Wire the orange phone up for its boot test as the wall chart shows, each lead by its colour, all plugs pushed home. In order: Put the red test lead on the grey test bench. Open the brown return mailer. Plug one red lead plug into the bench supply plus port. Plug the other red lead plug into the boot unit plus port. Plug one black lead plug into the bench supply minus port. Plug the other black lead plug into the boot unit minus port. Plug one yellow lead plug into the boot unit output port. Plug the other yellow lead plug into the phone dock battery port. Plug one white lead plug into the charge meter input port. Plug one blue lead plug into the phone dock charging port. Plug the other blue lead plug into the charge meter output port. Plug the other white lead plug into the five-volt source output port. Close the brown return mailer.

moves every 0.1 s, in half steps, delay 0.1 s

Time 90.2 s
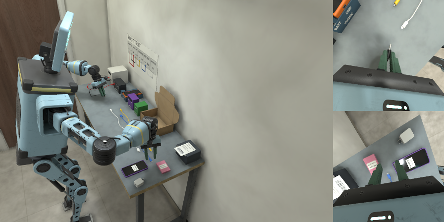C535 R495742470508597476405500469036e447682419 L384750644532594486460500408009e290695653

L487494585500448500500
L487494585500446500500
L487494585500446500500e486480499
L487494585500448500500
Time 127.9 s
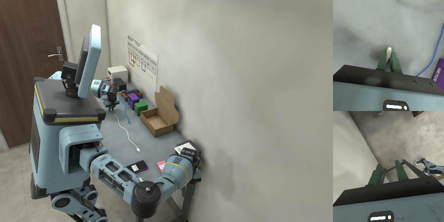C535 R545742415508597475405500469036e497681365 L403767615481594528583500555011e339702596

hold
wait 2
L500474504500514498500
L500448506500528498500
L495440514500540500500
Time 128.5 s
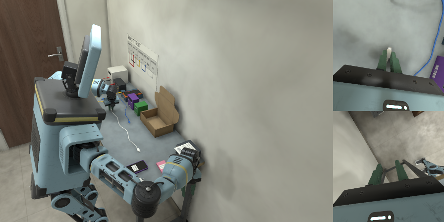C535 R545742415508597475405500469036e497681365 L403762616485594530589499546011e336698597

L489448521500550502500
L482460533502552500500
L477474541500552500500
L479486545500552500500
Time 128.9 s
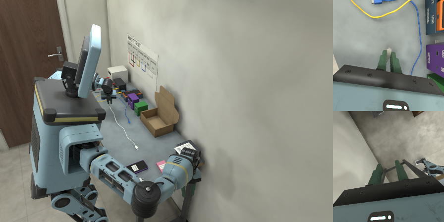C535 R545742415508597476405500469036e497681365 L400753623497594534600500509011e327686595

L491492544500552498500
L519490525500552500500
L544486505502554500500
L559484490502554500500
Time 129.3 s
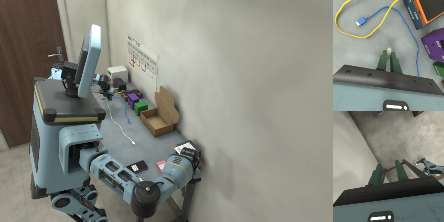C535 R545742415508597475405500470036e497681365 L403750628511594533595500469011e324682595

L561484484500552498500
L561486482500552498500
L559492486502552500500
L561498492502552500500
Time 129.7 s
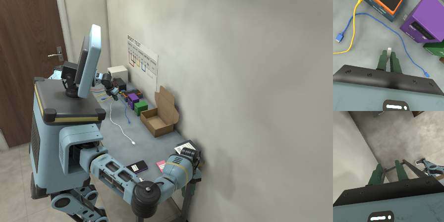C535 R545742415508597475405500469036e497681365 L416748625523594527576500434011e329687596

L558506498500548498500e537524510
L554514505500536498500e540528508
L545518513500520500500
L526514508500508500500
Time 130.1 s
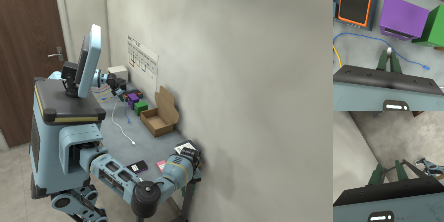C535 R545742415508597476405500469036e497681365 L428750626530594519555499417011e337694598

L508504502
hold
hold
hold
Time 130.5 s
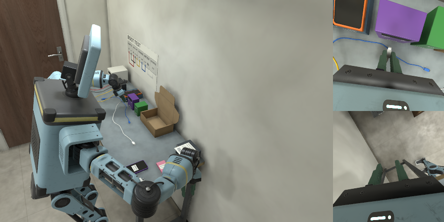C535 R545742415508597475405500469036e497681365 L429751626530593519554499416011e338695598

hold
hold
L500500500
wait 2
L513510489
L523518477
L530522476502500502500
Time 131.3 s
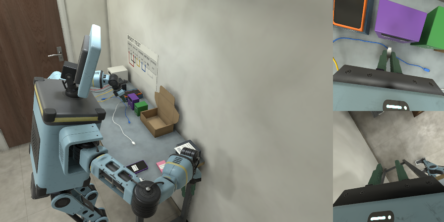C535 R545742415508597475405500469036e497681365 L431752625530593519554499416011e340697598

L529520484
L526514494
L520506503
L512502505
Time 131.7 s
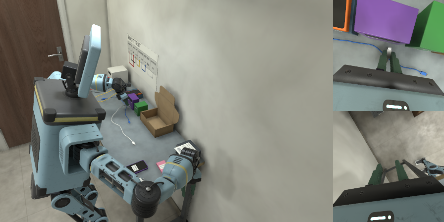C535 R545742415508597475405500469036e497681365 L437756622530594520554500416011e346701598

hold
hold
hold
L502500500
L506500504
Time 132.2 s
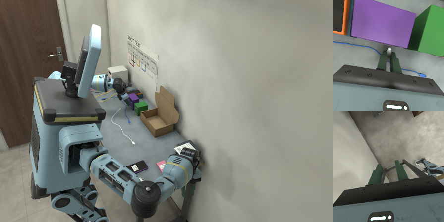C535 R545742415508597475405500469036e497681365 L438756622530593520554500416011e346701598

L508500506
L508500506
L510500507
L513500509
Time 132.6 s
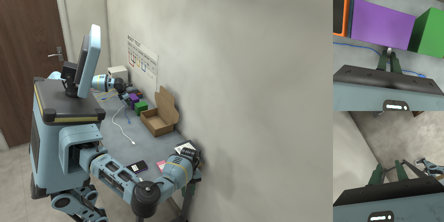C535 R545742415508597476405500469036e497681365 L439756623529594519554500416011e348702598

L517500511
L502502502500500500500
L502502502502500498500
hold
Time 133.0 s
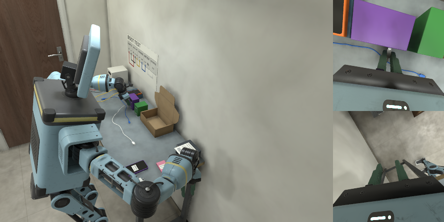C535 R545742415508597475405500469036e497681365 L439756623528594519554501416011e349702598

hold
L504498502500500498500
hold
hold
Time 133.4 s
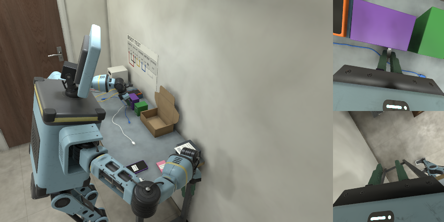C535 R545742415508597476405500469036e497681365 L439756623528594519554500416011e348702598

L500498500502500496500
L496498498
L494498496
hold
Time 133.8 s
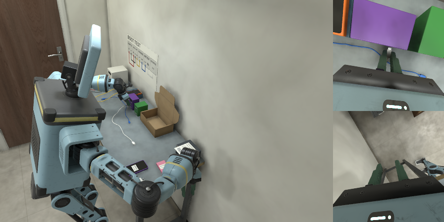C535 R545742415508597475405500469036e497681365 L438756623530593520554500416011e347702598

hold
L500502500
hold
hold
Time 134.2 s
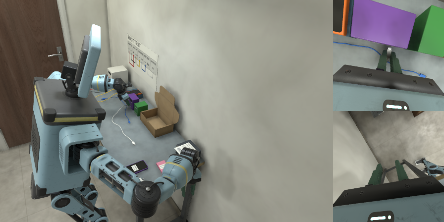C535 R545742415508597475405500469036e497681365 L438756623530593520554500416011e347702598

hold
L504500502
L508500504
L508500506
L510498507
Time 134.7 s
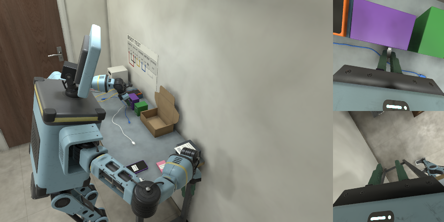C535 R545742415508597475405500469036e497681365 L439756623529594519554500416011e347702598

L512498507
L515498509
L515500511
L517500513
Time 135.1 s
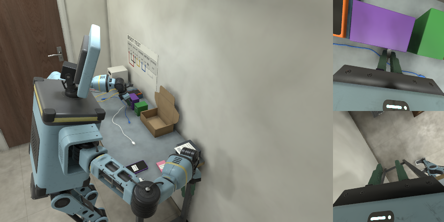C535 R544742415508597476405500469036e497681365 L440756624528594519554500416011e350703598

L500502500500500500500
L498500500
hold
hold
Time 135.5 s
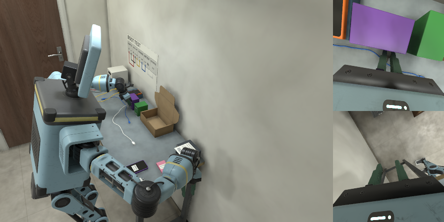C535 R545742415508597475405500470036e497681365 L440756624528594519554500416011e349703598

hold
hold
L498500500502500498513
hold
hold
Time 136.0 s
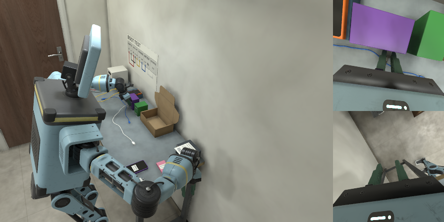C535 R545742415508597475405500469036e497681365 L440756624529594520554501416024e349703598

hold
L500500500
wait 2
L499476486500514500500
L500454472500530500500
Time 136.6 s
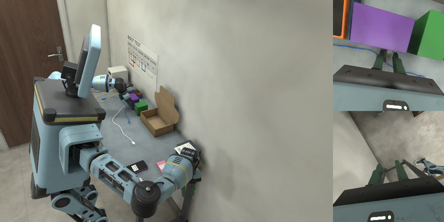C535 R545742415508597475405500469036e497681365 L440756623529594519553501415024e348702598

L504462462500542498500
L509486454500550500500
L511498453500554500500
L513500453500554500500
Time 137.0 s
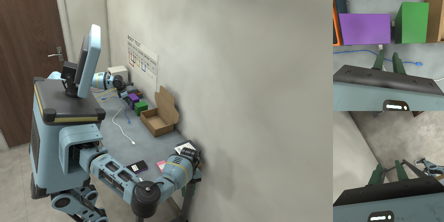C535 R545742415508597475405500470036e497681365 L441749615534594509522501403024e346700599

L511504455498554500500
L511504455498554500500
L509502454500554500500
L509502456502554500500
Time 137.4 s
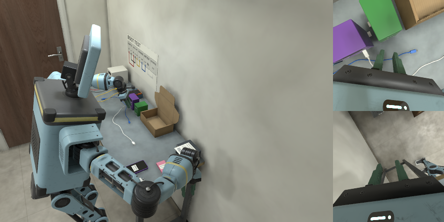C535 R545742415508597475405500469036e497681365 L444750605535593493481500402024e349701599

L509504454500554500500
L509504454500554500500
L509502456500554500500
L509502456500554502500
